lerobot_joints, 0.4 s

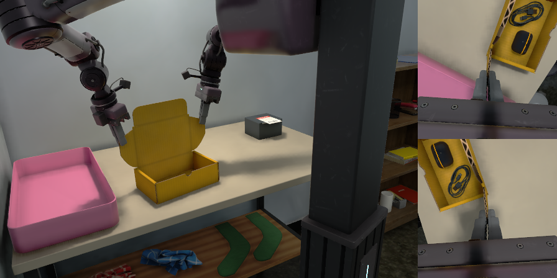R joints 87 40 -119 100 -45 -5 -101, 467 -119 175, 10 24 -97, 93 -37 0, 3. L joints 65 45 -85 86 -65 -6 -136, 503 172 173, 4 -26 -97, -99 -14 0, 3. Torso joints 931. Base. Camera -373 616 500, 70 -63 -33, -68 -73 -5
{"right_j1.pos": 87.2, "right_j2.pos": 39.7, "right_j3.pos": -118.9, "right_j4.pos": 100.5, "right_j5.pos": -45.0, "right_j6.pos": -5.2, "right_j7.pos": -100.6, "right_grip.pos": 2, "left_j1.pos": 65.1, "left_j2.pos": 45.0, "left_j3.pos": -85.0, "left_j4.pos": 86.3, "left_j5.pos": -64.6, "left_j6.pos": -5.9, "left_j7.pos": -135.9, "left_grip.pos": 2, "t1.pos": 931.1, "forward.pos": 0.0, "left.pos": 0.0, "turn_left.pos": 0.0}

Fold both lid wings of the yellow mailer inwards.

{"right_j1.pos": 86.8, "right_j2.pos": 39.8, "right_j3.pos": -118.5, "right_j4.pos": 101.3, "right_j5.pos": -45.4, "right_j6.pos": -6.9, "right_j7.pos": -97.8, "right_grip.pos": 1, "left_j1.pos": 64.6, "left_j2.pos": 45.5, "left_j3.pos": -84.6, "left_j4.pos": 87.5, "left_j5.pos": -64.5, "left_j6.pos": -7.1, "left_j7.pos": -132.9, "left_grip.pos": 0, "t1.pos": 931.1, "forward.pos": 0.1, "left.pos": 0.0, "turn_left.pos": 0.0}
